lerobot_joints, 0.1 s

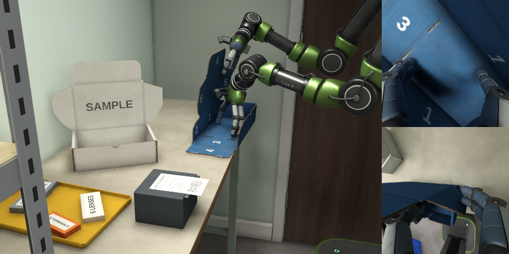R joints 6 21 96 63 -96 95, 637 -126 975, 34 36 -87, 9 -93 -35, 61, tips 0 -39 146, 12 38 147, -12 39 146. L joints -21 13 89 10 -63 142, 596 34 820, 18 17 -97, 61 -79 -2, 119, tips 0 69 145, 12 -67 147, -12 -68 147. Torso joints 616. Base. Camera 371 1319 1279, 25 -91 -33, -96 -27 0
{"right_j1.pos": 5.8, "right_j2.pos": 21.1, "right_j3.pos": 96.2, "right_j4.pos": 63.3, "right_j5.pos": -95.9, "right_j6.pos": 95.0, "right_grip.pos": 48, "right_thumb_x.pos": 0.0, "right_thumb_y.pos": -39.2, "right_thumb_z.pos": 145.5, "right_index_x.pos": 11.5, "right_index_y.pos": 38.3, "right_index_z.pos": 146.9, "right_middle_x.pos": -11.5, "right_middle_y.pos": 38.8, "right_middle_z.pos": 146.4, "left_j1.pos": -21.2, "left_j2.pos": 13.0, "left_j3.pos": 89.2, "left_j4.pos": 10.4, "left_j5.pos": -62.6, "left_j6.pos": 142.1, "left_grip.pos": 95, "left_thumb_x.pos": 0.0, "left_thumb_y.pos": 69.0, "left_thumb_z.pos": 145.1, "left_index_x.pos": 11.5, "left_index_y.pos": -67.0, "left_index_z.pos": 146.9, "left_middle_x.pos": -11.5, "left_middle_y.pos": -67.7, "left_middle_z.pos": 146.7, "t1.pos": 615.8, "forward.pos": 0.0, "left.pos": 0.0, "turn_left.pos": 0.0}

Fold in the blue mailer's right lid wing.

{"right_j1.pos": 3.5, "right_j2.pos": 17.0, "right_j3.pos": 102.8, "right_j4.pos": 57.0, "right_j5.pos": -87.9, "right_j6.pos": 104.2, "right_grip.pos": 49, "right_thumb_x.pos": 0.0, "right_thumb_y.pos": -39.4, "right_thumb_z.pos": 145.5, "right_index_x.pos": 11.5, "right_index_y.pos": 38.8, "right_index_z.pos": 146.9, "right_middle_x.pos": -11.5, "right_middle_y.pos": 39.1, "right_middle_z.pos": 146.6, "left_j1.pos": -20.3, "left_j2.pos": 11.0, "left_j3.pos": 88.7, "left_j4.pos": 13.8, "left_j5.pos": -56.9, "left_j6.pos": 139.3, "left_grip.pos": 83, "left_thumb_x.pos": 0.0, "left_thumb_y.pos": 69.1, "left_thumb_z.pos": 145.0, "left_index_x.pos": 11.5, "left_index_y.pos": -66.7, "left_index_z.pos": 147.0, "left_middle_x.pos": -11.5, "left_middle_y.pos": -26.7, "left_middle_z.pos": 149.7, "t1.pos": 614.8, "forward.pos": 0.0, "left.pos": 0.0, "turn_left.pos": 0.0}
